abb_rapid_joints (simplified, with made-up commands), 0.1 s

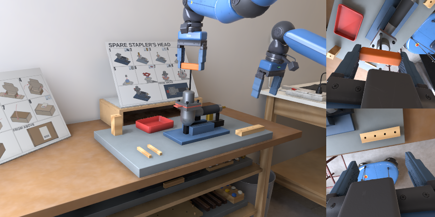R joints -7 9 103 -2 -101 8, 525 -169 203, 20 0 -98, -3 -100 0, 94. L joints -15 53 46 0 -99 -55, 693 53 295, 1 0 -100, -94 -34 0, 75. Torso joints 845. Base. Camera -102 741 419, 79 -56 -27, -58 -82 2
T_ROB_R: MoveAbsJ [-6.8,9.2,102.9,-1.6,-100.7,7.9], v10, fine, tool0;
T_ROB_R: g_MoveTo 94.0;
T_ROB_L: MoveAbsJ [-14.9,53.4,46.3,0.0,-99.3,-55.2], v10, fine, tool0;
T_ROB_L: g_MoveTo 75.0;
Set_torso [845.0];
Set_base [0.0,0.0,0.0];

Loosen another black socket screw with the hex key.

T_ROB_L: MoveAbsJ [-14.8,53.6,46.0,0.2,-99.3,-81.2], v20, fine, tool0;
T_ROB_L: g_MoveTo 65.4;
